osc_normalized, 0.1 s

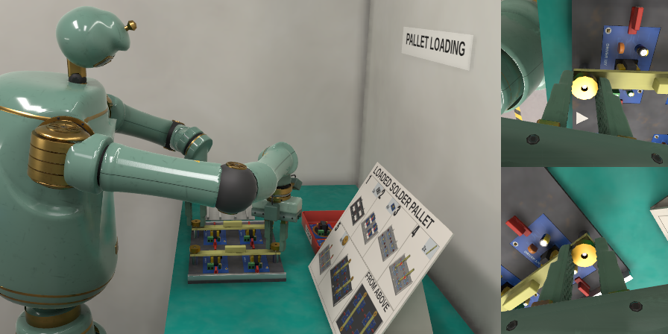R 532 -40 54, 0 0 -100, 85 -52 0, 23. L 355 138 55, 0 0 -100, 96 -29 0, 25. Base. Camera 254 -1261 611, 17 95 -28, 99 -17 1

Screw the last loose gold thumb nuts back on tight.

[0.000, 0.000, 0.000, -0.001, -0.005, 0.079, 1.00, 0.000, 0.000, 0.000, 0.000, 0.000, 0.080, 1.00, 0.000, 0.000, 0.000]
